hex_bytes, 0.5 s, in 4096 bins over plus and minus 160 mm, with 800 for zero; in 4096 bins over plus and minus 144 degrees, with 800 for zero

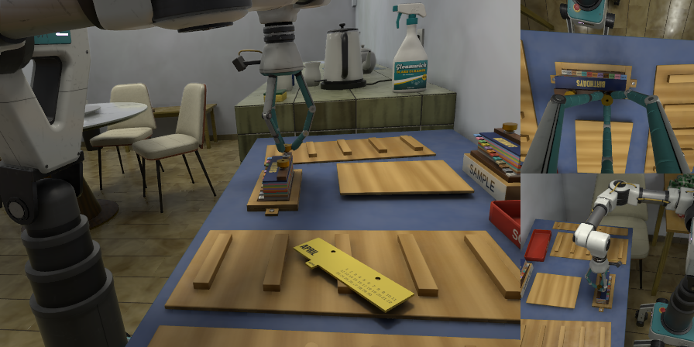R 37 196 750, 0 100 0, 58 0 82, 18, tips 0 -15 199, 13 7 199, -14 8 199. Camera 1084, -3 32 95, 100 8 0

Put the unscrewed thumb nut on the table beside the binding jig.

7CB9767748027FC968FBA800800800800800800800800800
